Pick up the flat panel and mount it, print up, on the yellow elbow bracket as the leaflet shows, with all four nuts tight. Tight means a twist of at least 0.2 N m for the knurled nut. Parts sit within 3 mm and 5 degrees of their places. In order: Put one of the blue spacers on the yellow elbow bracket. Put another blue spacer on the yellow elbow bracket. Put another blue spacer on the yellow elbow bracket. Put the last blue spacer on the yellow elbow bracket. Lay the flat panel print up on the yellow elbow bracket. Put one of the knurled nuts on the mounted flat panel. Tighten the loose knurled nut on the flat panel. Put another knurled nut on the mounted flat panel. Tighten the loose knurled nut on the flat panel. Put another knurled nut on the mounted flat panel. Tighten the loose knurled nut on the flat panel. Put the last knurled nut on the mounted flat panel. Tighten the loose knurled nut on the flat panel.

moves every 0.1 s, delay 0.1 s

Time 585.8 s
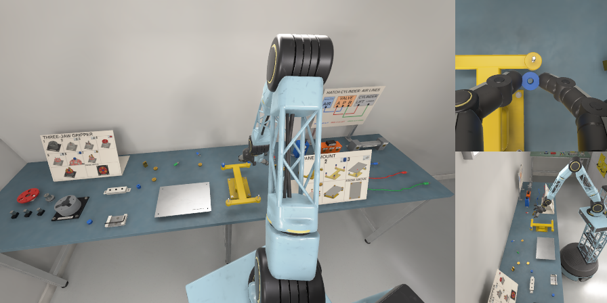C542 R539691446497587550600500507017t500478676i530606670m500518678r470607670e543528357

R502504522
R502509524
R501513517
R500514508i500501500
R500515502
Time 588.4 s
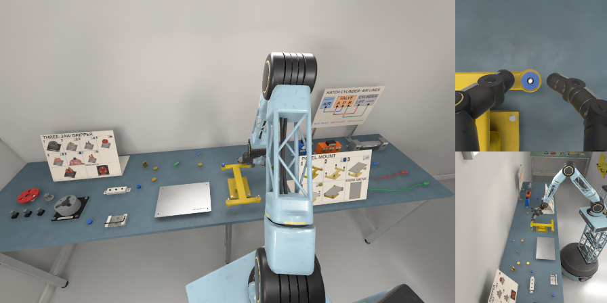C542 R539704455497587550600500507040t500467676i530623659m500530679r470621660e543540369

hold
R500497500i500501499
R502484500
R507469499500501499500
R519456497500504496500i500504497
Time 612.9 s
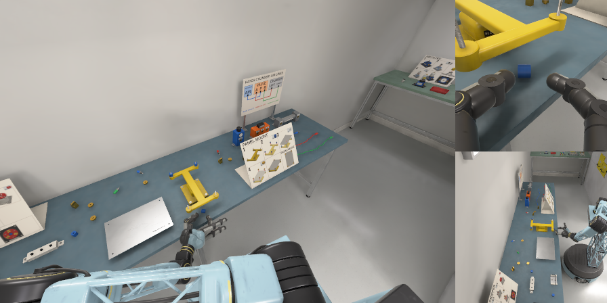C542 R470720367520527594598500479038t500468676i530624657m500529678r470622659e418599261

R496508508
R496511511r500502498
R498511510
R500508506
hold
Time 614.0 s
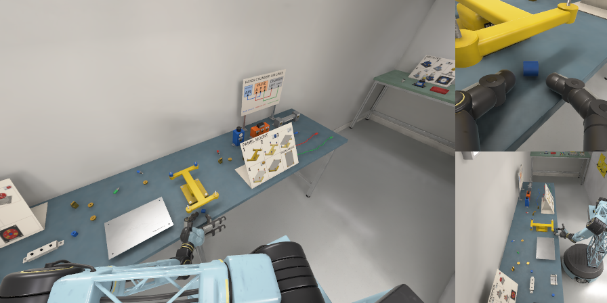C542 R469725371520528594598500479036t500469676i530624657m500529678r470625657e417605265

hold
hold
R500501500
R500502500
hold
hold
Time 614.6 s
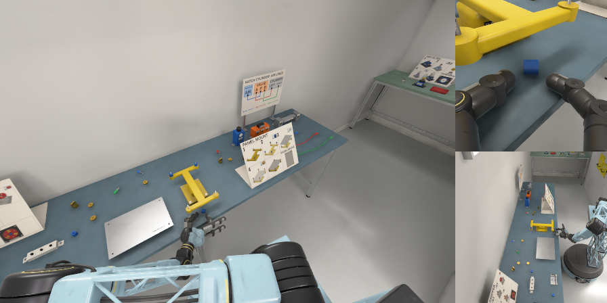C542 R469726371520527594598500479036t500469676i530624657m500529678r470625657e416605265

R501500505t500502499m500497499
R502499509t500505499i500496504m500493498r500495504
R503499512t500506498i500493506m500491497r500493506
R504499512t500500501i500501499m500502501r500501499
R503500511
R503500510t500497501
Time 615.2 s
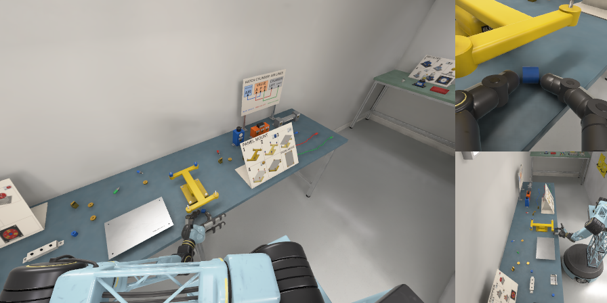C542 R470725375520527594598500479025t500473675i530620661m500522676r470620661e416606268

R502500506
hold
Rt500499500
hold
Rt500501500m500498500
Rt500505500m500495500
R500500501t500509500m500491500
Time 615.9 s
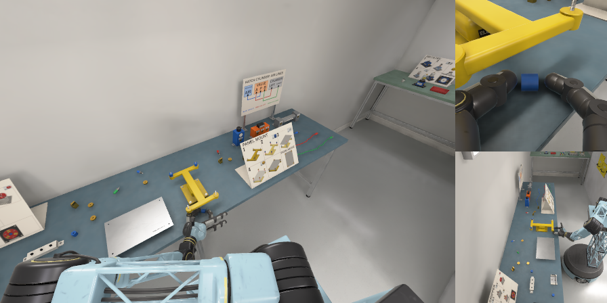C542 R470725378520527594598500479031t500472676i530625657m500526678r470624657e416607270

Rt500511500m500490500
Rt500503499i500499501m500495498r500499501
Rt500506498i500493506m500491497r500493505
Rt500504498m500493497r500493506
Ri500492506r500492506
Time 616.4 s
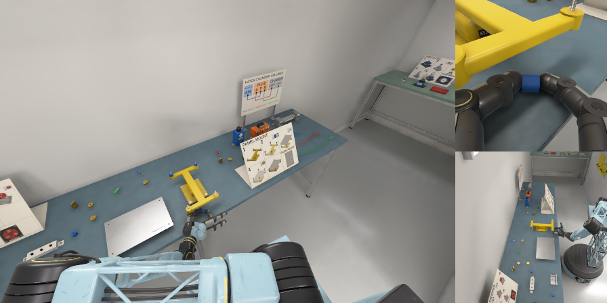C542 R470725378520527594598500479016t500478675i530620661m500518677r470619661e416607270

Rt500503500i500492506m500498500r500493505
Ri500492506r500492506
Ri500493505
Rt500503499m500495499r500496503
hold
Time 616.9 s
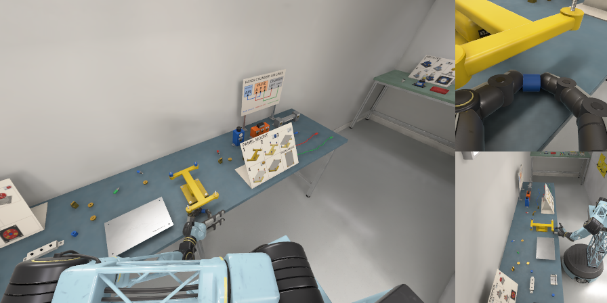C542 R470725378520527594598500479016t500479676i530610668m500519678r470610668e416607270

hold
Rt500503499i500501499
hold
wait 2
R500500498
R500497491e501496489
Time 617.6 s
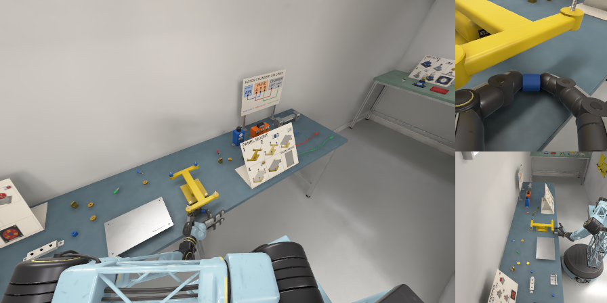C542 R470725378520527594598500479016t500479676i530610668m500518678r470609669e416607270

R500493484
R501492479
R501493480
R500496488m500495498
hold
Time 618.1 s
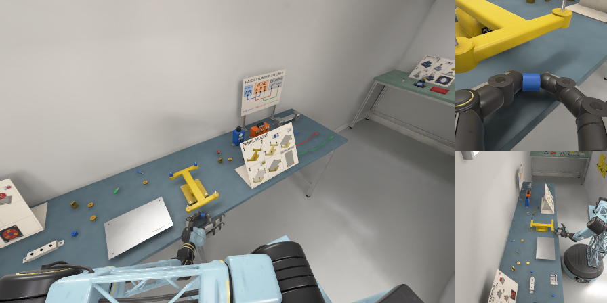C542 R470722369520528594598500479016t500479676i530610668m500518678r470609669e417602264

hold
hold
R503485498
R506469497
R510456500498501500500
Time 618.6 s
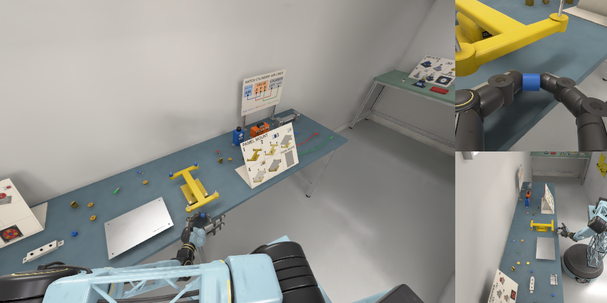C542 R472716369520528594598500479015t500479676i530610668m500518678r470609669e419596263

R513451506497502500500i500499500e518442507
R516454519495504499500t500504499i500498501m500494498r500499501e520440519
R520460530493505499500t500505498i500496503m500493497r500496502e522444533
R521471541492506500500t500506498i500495503m500492497r500494503e520452544
R520481546492507502500i500492504m500491497r500494504
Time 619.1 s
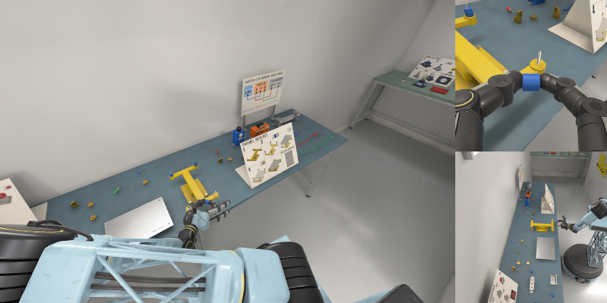C542 R480695380527537589596497473015t500479676i530606670m500518678r470605671e429567276

R517490549492508505500i500492504m500492497r500492504
R516497551492509508500i500493504m500491497
R515503552493510511500t500507498i500495503m500490497
R513508552493510512500i500496502r500497501e520487556
R511511549492510512500
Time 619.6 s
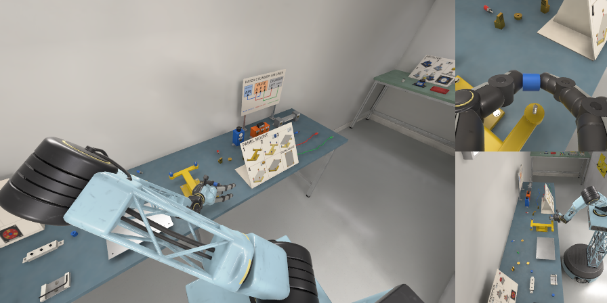C542 R488694403534551579591504459014t500480676i530597675m500518678r470597675e437556299

R511512546490511512500t500506498r500498501
R512513543488512511500
R513514538487511509500e505509528
R509512525489507506500e492518511
R504507513493504504500e484522497
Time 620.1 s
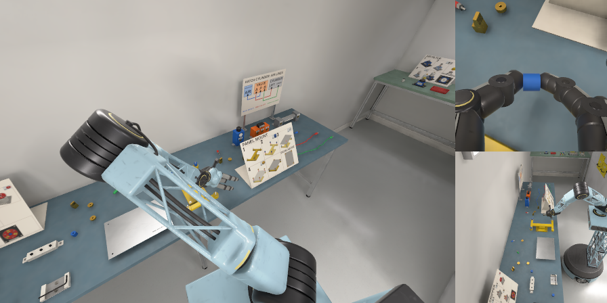C542 R494702426536572559579510439014t500480676i530595676m500518678r470595676e443559321

R503505508495503503500e477529488
R504505508496503502500
R503504509496502502500t500505498i500499500m500491496e466551479
R500502508496502502500t500506498m500490496e478538488
R503502509496502502500e491522501
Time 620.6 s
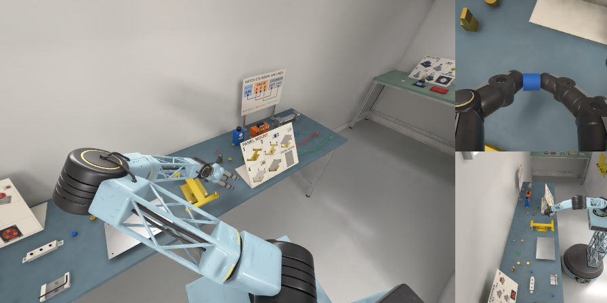C542 R496704430535578551576508435014t500480676i530594676m500518678r470595676e429579314

R505508513494503502500e498517514
R507517519490507504500t500504499m500493498e502524531
R509524523488509505500t500503499i500504498m500494498r500504498
R508529519490507504500t500504499i500506498m500493498r500505498
R505525511494503502500t500505498i500505498m500492497
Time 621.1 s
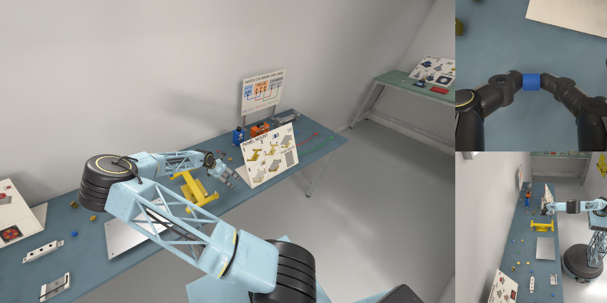C542 R499714438535587534568501427015t500479676i530597675m500518678r470598675e429592327

R502514504497501501500i500501500m500493497r500501500
Rt500504499m500494498
Rt500503499i500503498m500496499r500503498
Ri500506497r500506496
Ri500508496r500508496
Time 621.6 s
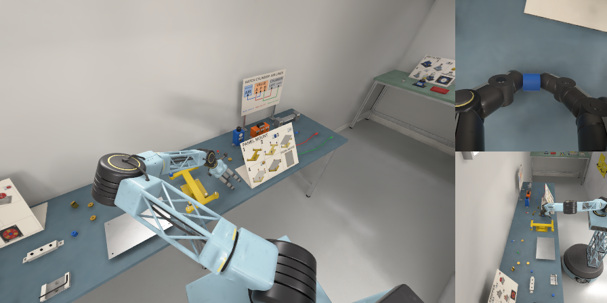C542 R499717440535588532567500426015t500479676i530602673m500518678r470602673e430595331

R500500500i500506496m500495498r500506497
R500504500
R500509500i500503498r500502499
R500511500
R500509500
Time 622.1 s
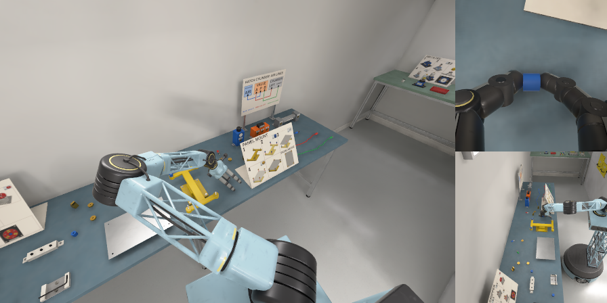C542 R499720440535588532567500426015t500479676i530609668m500518678r470609669e430596332

R500506500
R500504500r500501499
hold
Ri500499501m500493498r500499500
Rt500504498i500497502m500492497r500497502
Rt500505498i500494504m500491497r500494504
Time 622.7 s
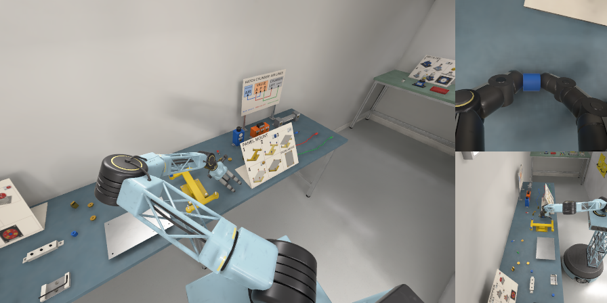C542 R499722440535588532567500426015t500480676i530609669m500518678r470610668e430597333

Rm500492497
Rt500502499i500499500m500497499r500498501
R500499500t500499500i500504497m500501500r500501499
hold
Rt500499500m500501500
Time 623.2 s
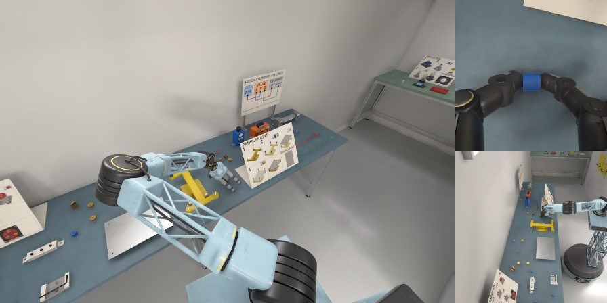C542 R499722439535588531567500426017t500479676i530606670m500519678r470609669e430597332

Rt500499500m500501500
Rt500497500m500502500
Rt500494500i500504498m500506500r500504498
Rt500491500i500509494m500509500r500509494
Ri500511492r500511492
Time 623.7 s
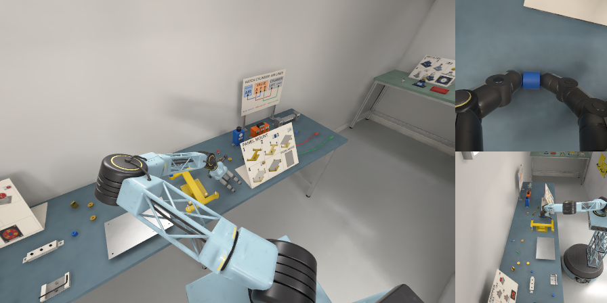C542 R499722439535588532567500426025t500475676i530611667m500523678r470613667e430597332

Ri500510492r500509493
R500497500i500508494r500506494
R500492500i500505496
R500484500r500504496
R500478500r500503497e499490492
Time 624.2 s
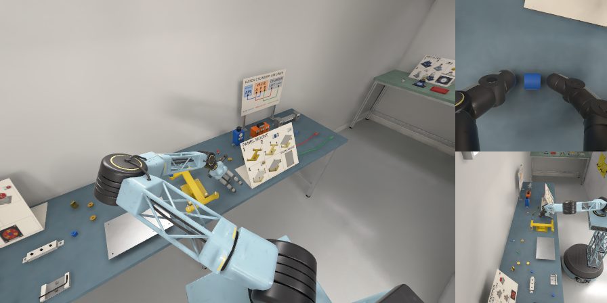C542 R499720439535588532567500426037t500469676i530624658m500529678r470619662e430595331

R500482500i500503497r500503497e499493493
R500491500e499498496
Rr500503497
R501500501r500503497
Rr500503497
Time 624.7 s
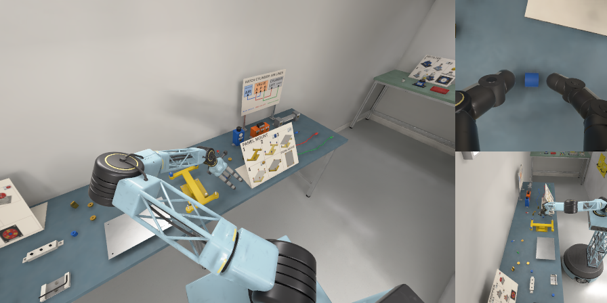C542 R499713440535588532567500426037t500469676i530622659m500529678r470617664e430593330

Rr500504496
R499495499499497500500t500499500m500501500
R496483495498490499500r500506495
R493474491496482497500
R489475486494474495500t500499500
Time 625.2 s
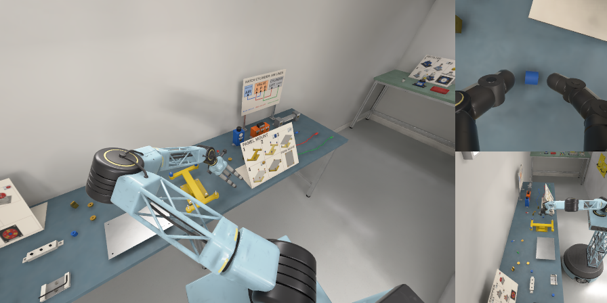C542 R498708438532588534577497436039t500468676i530622659m500530678r470617664e432583328

R487481485493469494500r500505496e521447492
R488484485494467493500r500505496e527445496
R489486486495467493500r500505496e534445501
R490487487495467492500r500504496
R492489489495466492500r500503497
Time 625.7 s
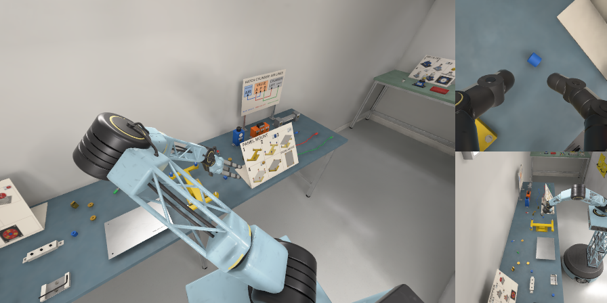C542 R491699431522589541598481489039t500467676i530622659m500530678r470622659e447556327

R494489491495465491500
R497488494495464490500
R499489496495464490500
R500490499496464490500
R503491502497464490500
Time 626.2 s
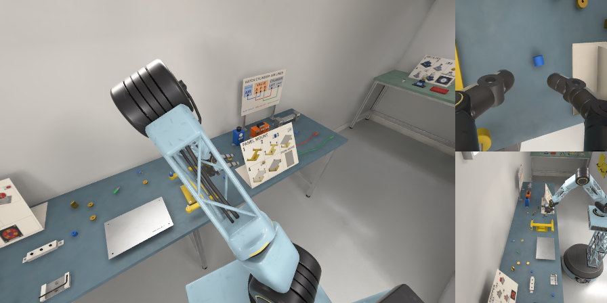C542 R490694428511589545579465551039t500467676i530622659m500530678r470625657e475535336

R505493502497463489500
R505495503497463489500
R505497504498463488500
R506498504499462488500
R506500504499460488500
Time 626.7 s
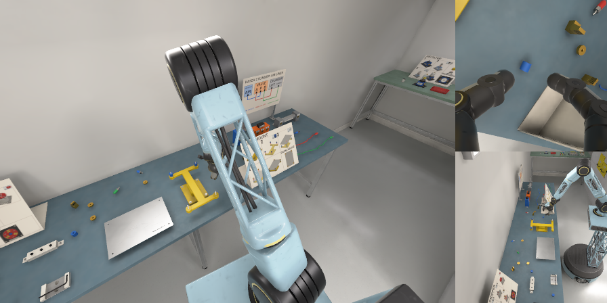C542 R491692429501589546527456585039t500467676i530622659m500530678r470625657e492529342

R507501505500458488500
R507503506501457487500
R506504505503457487500
R506504505504457487500
R507505506505457487500
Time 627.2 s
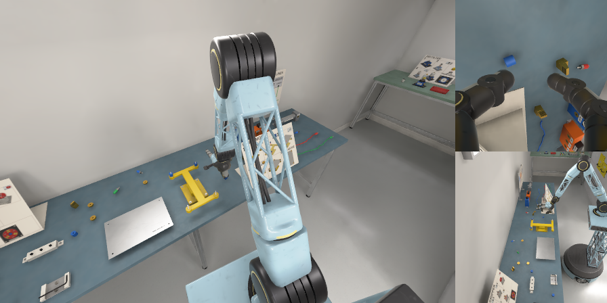C542 R495692432489589544450457575039t500467676i530622659m500530678r470625657e512527351

R507505507506456487500
R506507506507457487500
R507508506508457488500
R506509506509457488500
R507511506511457488500
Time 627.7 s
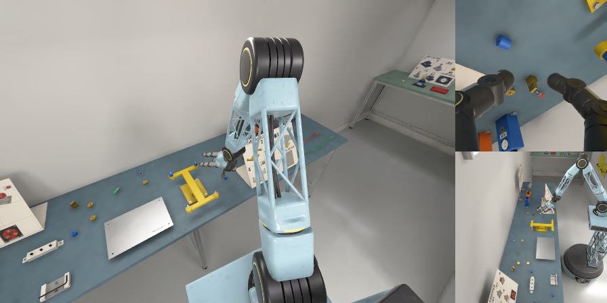C542 R498695435477588542405471509039t500467676i530622659m500530678r470625657e528530358

R507514506512458488500
R506519505513459489500
R506524505512464490500e498520521
R504528504509474493500
R503525503506485496500
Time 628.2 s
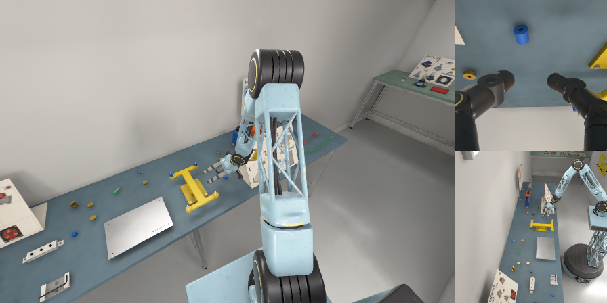C542 R501707439465585539422497437039t500467676i530622659m500530678r470625657e533540370

R501515500
hold
hold
hold
R504510500t500503500i500502498m500497500
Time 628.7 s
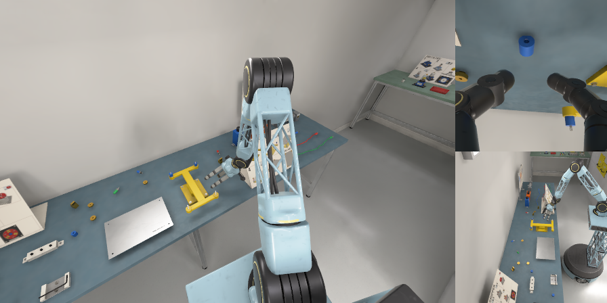C542 R501710439464585539426500433039t500467676i530622659m500530678r470625657e531543372

R508519499m500495499r500499501
R508522499t500507498i500499500m500488496r500495504
R505518500t500501500i500503497m500499500r500501500
R502516500i500505496m500503501
R500515500i500508493
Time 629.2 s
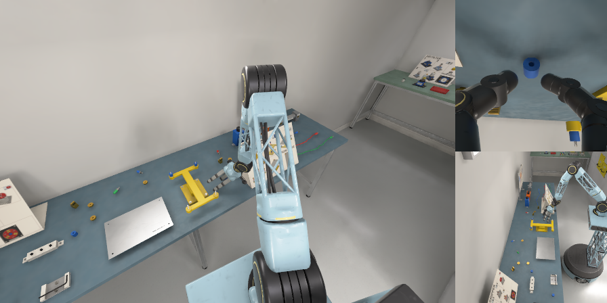C542 R504720439464585539426500433030t500471675i530620661m500525677r470624658e529550378

R500510500i500505496r500501499
hold
hold
hold
R500500499t500501500m500499500
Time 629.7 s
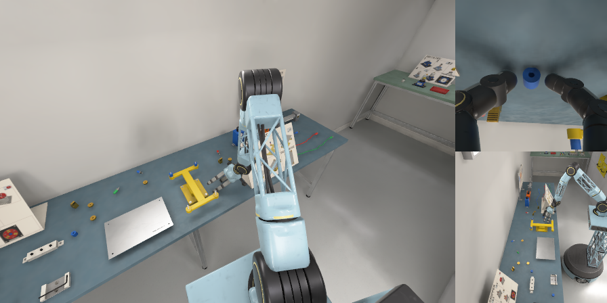C542 R504722438464585539426500433033t500471676i530625657m500527678r470624657e528552379

R500499498t500505500m500495500
Rt500508500m500492500
Rt500504500m500497500
Rt500503499i500497502m500495498r500498502
Rt500501500i500499500m500499500r500501500
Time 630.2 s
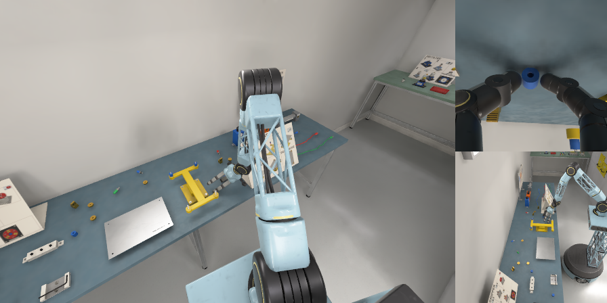C542 R504722438464585539426500433021t500476675i530624658m500521677r470624657e527552379

Rt500504501i500501499m500496501
hold
Rt500501500m500500501
R500498500t500502499i500498502m500496498r500498502
R500490500t500504498i500493506m500491496r500493506
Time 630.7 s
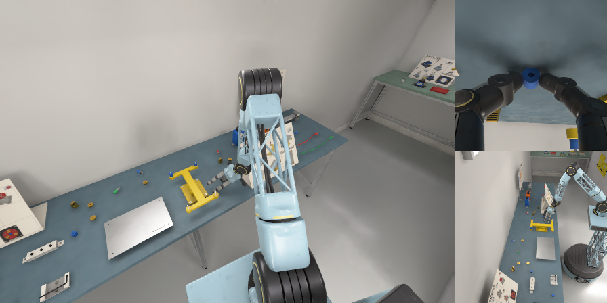C542 R504722438464585539426500433017t500478676i530625657m500519679r470625657e527552379

R500480500i500493506r500493506
R500475500t500506498i500492506m500491497r500493506
R500476500i500492506m500492498r500492506
R499485500i500492506r500492506
Ri500492505r500492506
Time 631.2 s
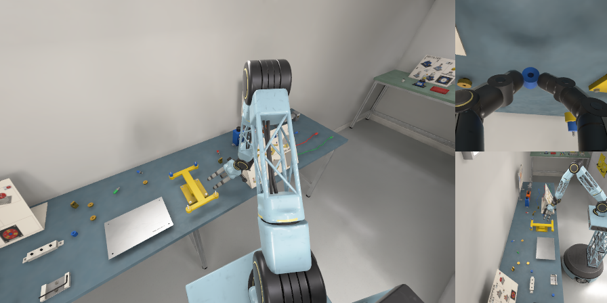C542 R504711438465585540426500433015t500479676i530613666m500518678r470613666e531543373

Ri500492505r500492505
Ri500492505m500492497
R500498499i500492505r500497502
R499487497497506504500i500492504r500496502
R498476494493513509500
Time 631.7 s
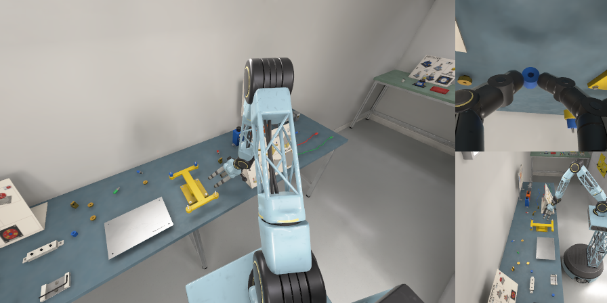C542 R503710437464585539424498435015t500479676i530601674m500518678r470605672e533542371

R497472491489520514500i500495502r500497501
R496475488487524517500i500496502r500497502
R495478487485526518500r500496502e548491486
R495480486484526519500e551495488
R496481486483526520500e550498489
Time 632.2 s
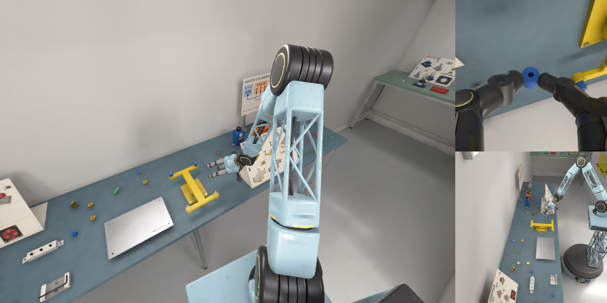C542 R502698432458582538410467471015t500479676i530595676m500517678r470599675e549535365

R494483484482526520500e548500489
R492483482481526520500r500498500
R491482477480526521500
R489480472479526522500r500497501
R486481467478527523500
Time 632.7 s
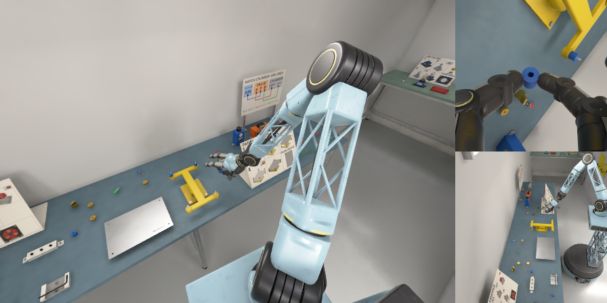C542 R497688421445576535432436535015t500479676i530594677m500517678r470595676e575534356

R485484463476528525500
R485490463475528526500
R489496470474528525500
R492501477473528525500
R493504481472527525500
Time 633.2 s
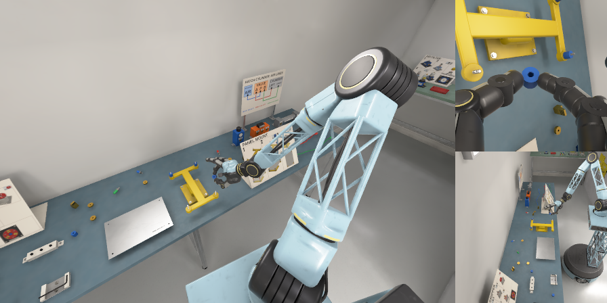C542 R490683406434566535485442580015t500479676i530594677m500517678r470594676e587537353

R496506484472526524500
R497509485472524523500
R497514486475520521500
R499519489481515516500
R500518494488509510500
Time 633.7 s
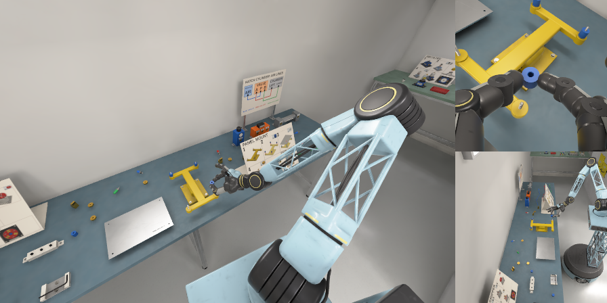C542 R488689397425554537541494591015t500479676i530594677m500517678r470594676e613562357

R499511497495504505500
hold
hold
hold
R508503498
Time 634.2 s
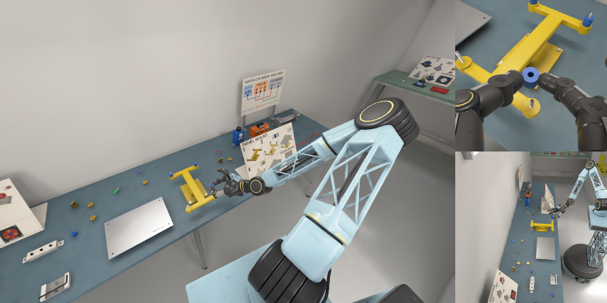C542 R488692397424552537544500590015t500479676i530594677m500517678r470594676e617568359

R515506497
R514512497
R507515498
R501512500
hold
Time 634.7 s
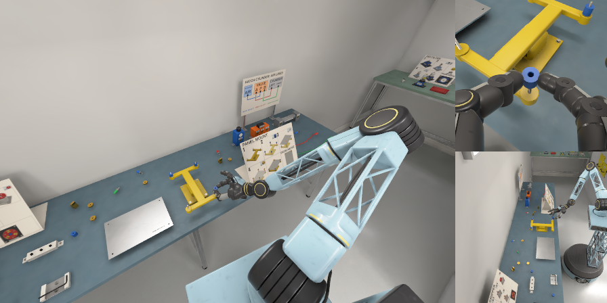C542 R493697395424552537544500590015t500479676i530594677m500517678r470594676e622574357

hold
hold
hold
R500501500
R500502500
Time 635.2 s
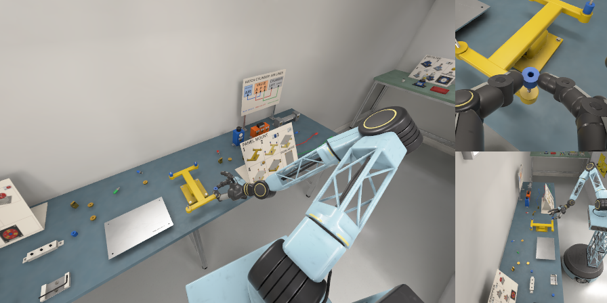C542 R493697396424553537544500590015t500479676i530594677m500517678r470594676e622574357

R499502500
R499502500
R500503499
R500503500
R500503500
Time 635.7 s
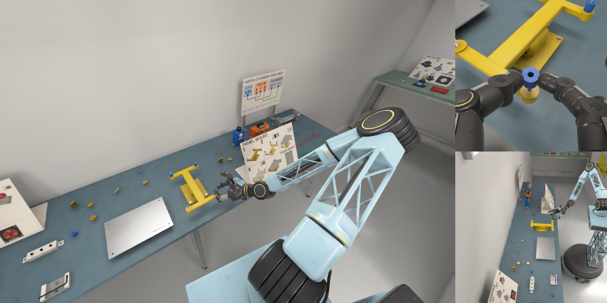C542 R493699396424553537544500590015t500479676i530594677m500517678r470594676e622576358

hold
hold
hold
R500506500
R500512500
R500516500
